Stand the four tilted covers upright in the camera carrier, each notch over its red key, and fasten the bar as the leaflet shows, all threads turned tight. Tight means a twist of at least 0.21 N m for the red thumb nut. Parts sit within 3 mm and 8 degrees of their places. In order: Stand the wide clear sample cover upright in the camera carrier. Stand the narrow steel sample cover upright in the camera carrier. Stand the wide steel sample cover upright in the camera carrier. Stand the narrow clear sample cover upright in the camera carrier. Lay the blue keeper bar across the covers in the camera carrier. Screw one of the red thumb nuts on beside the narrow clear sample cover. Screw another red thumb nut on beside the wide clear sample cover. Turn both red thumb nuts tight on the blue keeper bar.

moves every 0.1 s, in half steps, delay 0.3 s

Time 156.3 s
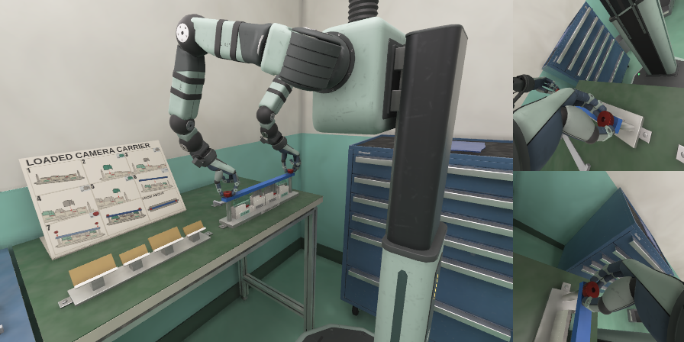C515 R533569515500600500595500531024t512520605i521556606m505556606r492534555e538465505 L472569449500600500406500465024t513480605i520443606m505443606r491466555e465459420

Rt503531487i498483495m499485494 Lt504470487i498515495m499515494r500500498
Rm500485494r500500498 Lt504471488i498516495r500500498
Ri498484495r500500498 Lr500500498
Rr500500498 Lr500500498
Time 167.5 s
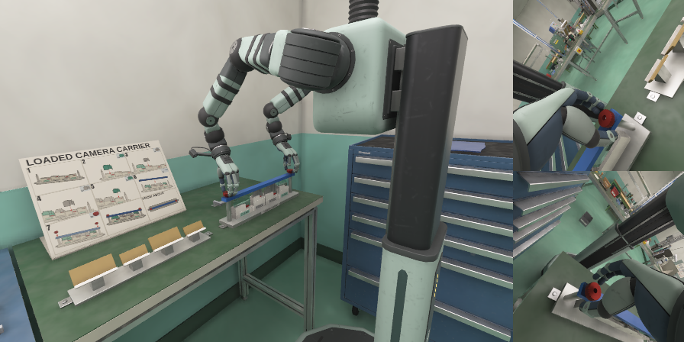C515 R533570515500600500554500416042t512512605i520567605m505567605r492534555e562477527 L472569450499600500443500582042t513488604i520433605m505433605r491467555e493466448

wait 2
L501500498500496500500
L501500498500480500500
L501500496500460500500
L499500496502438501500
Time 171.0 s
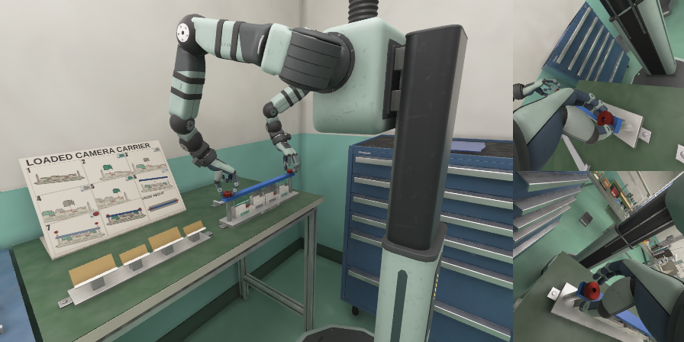C515 R533569515500600500554500416042t512512605i520567605m505567605r492534555e561477527 L471569449500600500407500465021t513478604i522445605m506444605r491466551e465459419

L503498499500618500500t500467485i496517494r500499498
L501498496498620499500t494467485m499515493
L503498497500620500500t490469486i497518493
L501498496500592500500t485471487r500499499
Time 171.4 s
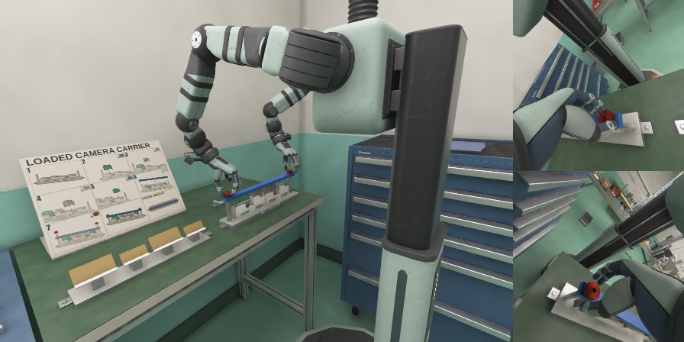C515 R533569515500600500554500416042t512512605i520567605m505567605r492534555e562477527 L472569450500600500402500520020t523477604i521445605m506446605r491465549e471462429

L499496497498546499500t480474488i498519493
Lt485474489i498519494m501512494
Lt484477491i498518494m501511495
Lt484479493i498517495m501510496
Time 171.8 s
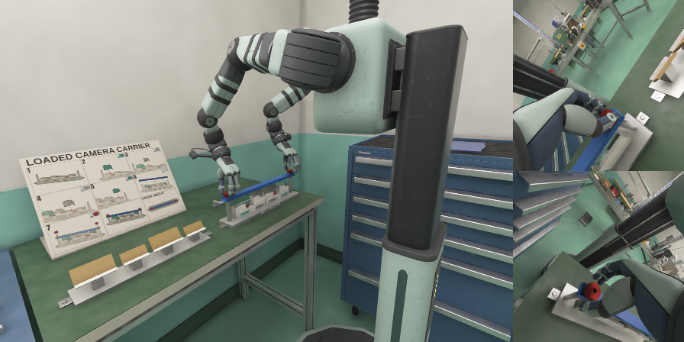C515 R533569515500600500554500416042t512512605i520567605m505567605r492534555e561477527 L473569450500600500441500581010t534471601i520445605m503451604r491464547e491466447

L495494496t484483494i498514495m501507496r500500501
L491494497t484499500i500503498m501497499r500501504
L489494494t481515504i500492500m501486501r500502506
L489494494t480522504i501489500m501483501r500501505
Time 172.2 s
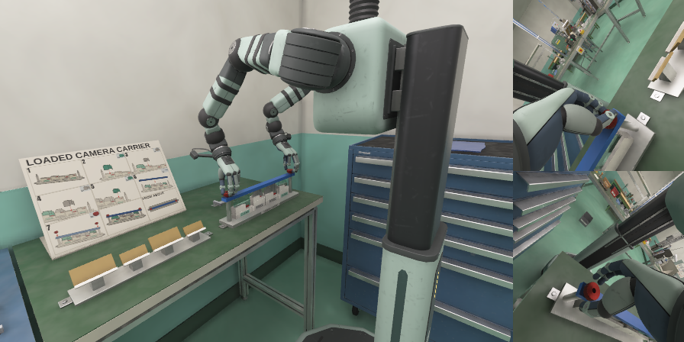C515 R533569515500600500554500416042t512512605i520567605m505567605r492534555e561477527 L473569450501600500443501582005t533466600i520446606m503453604r491464547e492466447

Lt477526505i500489500m502481502r500501505
Lt481528502i500494500m502488500
L506500508502502501500t484526500m502496500
Lt495507500m501500500
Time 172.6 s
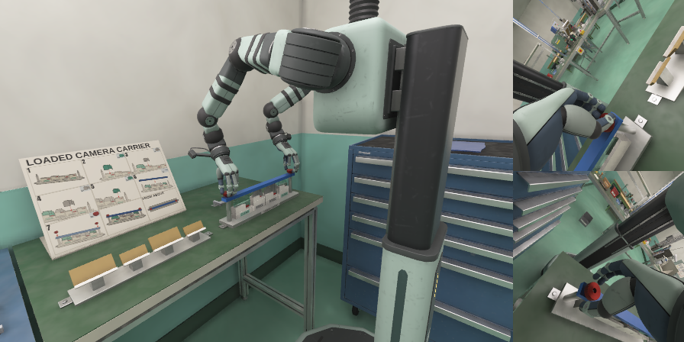C515 R533569515500600500554500416042t512512605i520567605m505567605r492534555e561477527 L472569448500600499442501582019t525470601i520437606m504439605r491466553e492466447

Lt502496501
Lt504492501
Lt504494500
Lt502497500
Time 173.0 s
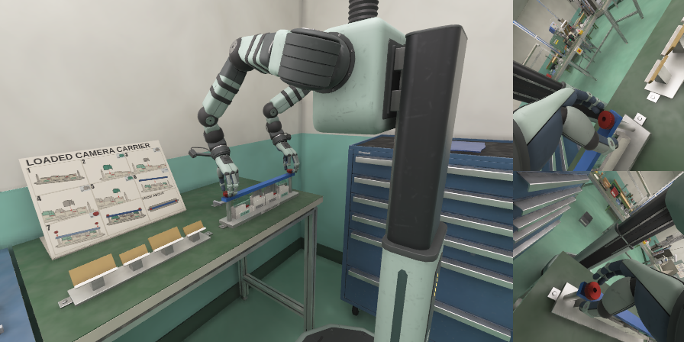C515 R533570515500600500554500416042t512512605i520567605m505567605r492534555e561477527 L472569450500600500443500582050t508496604i520433605m506433605r491466555e493466448

hold
R503490499 L501492498
R503476497500498500500 L501476496500498500500e494480492
R504460493500490500500 L504458493500490500500e486458480
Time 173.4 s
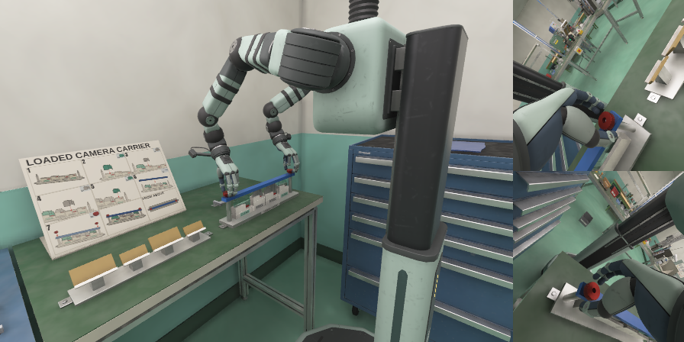C515 R533569515500600500554500416042t512512605i520567605m505567605r492534555e561477527 L472569449500600500443500582043t512489604i520433605m506433605r491466555e493466448

R508446490500478500500 L508448490500476500500
R514442484500462500500 L513444485500462500500
R518446479500446500500e467434466 L518446479500446500500
R520446477501436498500e462428456 L520446477500436500500
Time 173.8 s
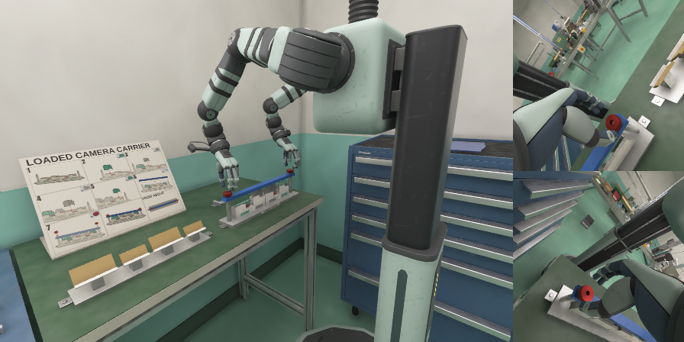C515 R534563515500600500558500419042t512512605i520567605m505567605r492534555e562473527 L472562449500600500439500579043t512488605i520433605m506433605r491466555e492460446

R523446476503434499500e465424448 L522448478500434500500
R522454478500440500500e474432451 L522454480500440500500
R518462483500452500500 L518462483500452500500
R512476489500468500500 L512474489500470500500
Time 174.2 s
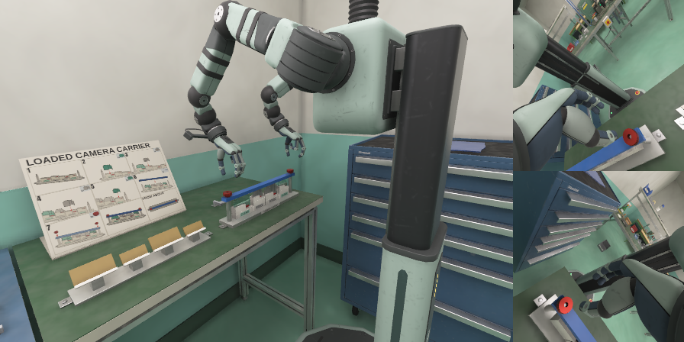C515 R537553512500600500583500444042t512512605i520567605m505567605r492534555e558459521 L476552446500600500415500553043t512488605i520433605m506433605r491466555e485447435

R507490498 L507488498500486500500
hold
hold
hold
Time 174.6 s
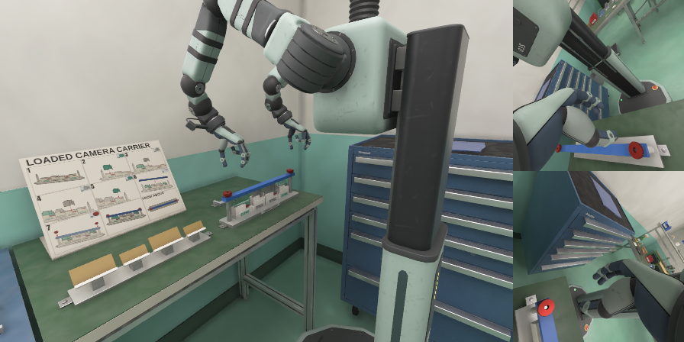C515 R540544508500600500598500478042t512512605i520567605m505567605r492534555e555448513 L479544442500600500402500518043t512488605i520433605m506433605r491466555e481438424

hold
hold
R501498496
L501500496
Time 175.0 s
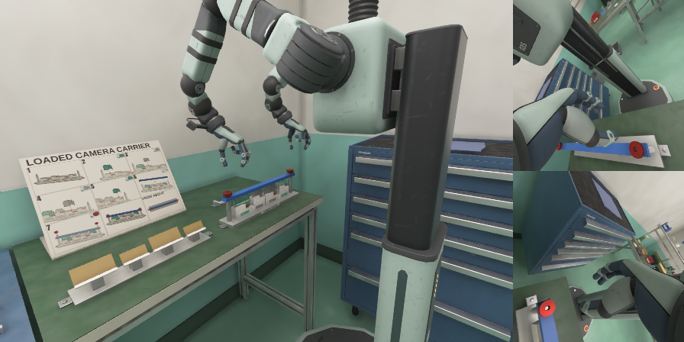C515 R540545508500600500598500478042t512512605i520567605m505567605r492534555e555447513 L479544443500600500402500517043t512488605i520433605m506433605r491466555e481438424

hold
hold
L503498499
hold
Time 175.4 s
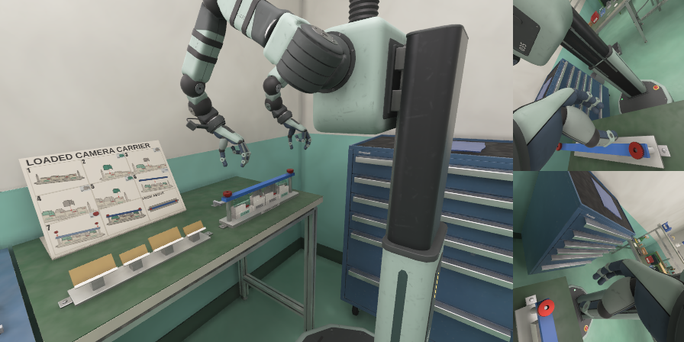C515 R540544508500600500598500478042t512512605i520567605m505567605r492534555e555447513 L479544442500600500402500517043t512488605i520433605m506433605r491466555e481438424

hold
hold
hold
hold
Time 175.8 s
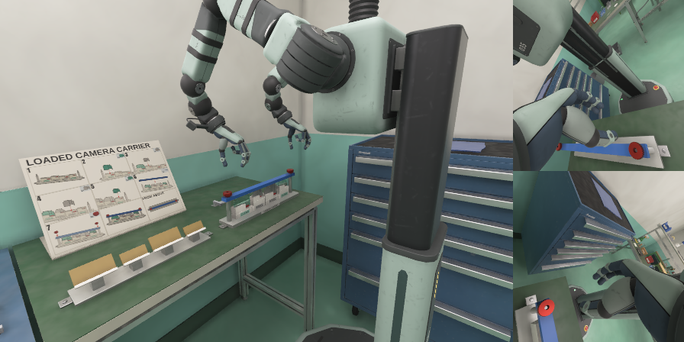C515 R540544508500600500598500478042t512512605i520567605m505567605r492534555e554447513 L479544442500600500402500517043t512488605i520433605m506433605r491466555e481438424

hold
hold
hold
hold
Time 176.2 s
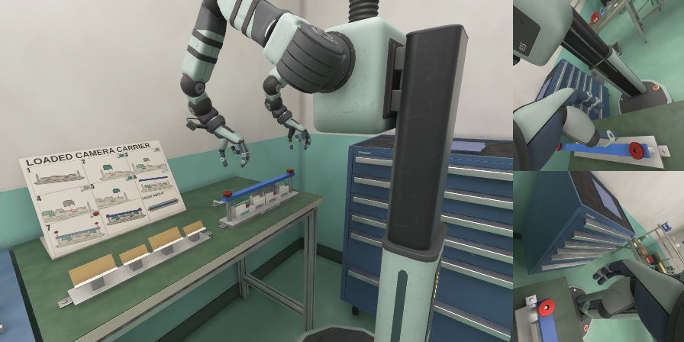C515 R540544508500600500598500478042t512512605i520567605m505567605r492534555e554447513 L479544442500600500402500517043t512488605i520433605m506433605r491466555e481438424

done
